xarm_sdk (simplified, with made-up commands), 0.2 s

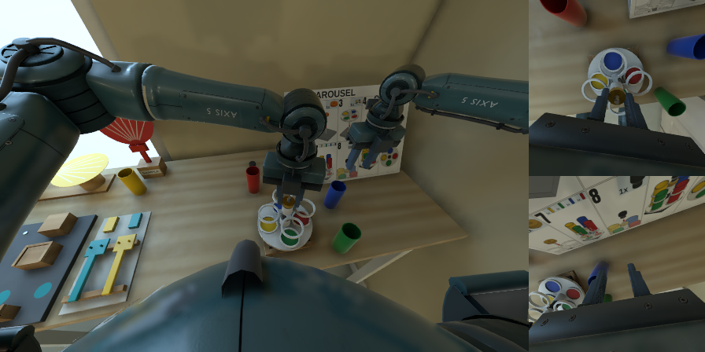R 444 -298 135, 1 0 -100, 1 -100 0, 38. L 341 -84 135, 0 -1 -100, -29 -96 1, 28. Base. Head -5 47. Camera 109 -7 471, 68 -6 -73, -9 -100 0
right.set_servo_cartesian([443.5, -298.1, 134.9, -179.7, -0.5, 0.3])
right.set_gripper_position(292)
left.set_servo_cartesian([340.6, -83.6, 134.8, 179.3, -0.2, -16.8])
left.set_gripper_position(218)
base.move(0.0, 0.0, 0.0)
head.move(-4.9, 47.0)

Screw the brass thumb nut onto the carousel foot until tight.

left.set_servo_cartesian([339.6, -83.6, 134.8, 179.3, -0.2, -17.8])
left.set_gripper_position(350)
head.move(-4.8, 46.9)
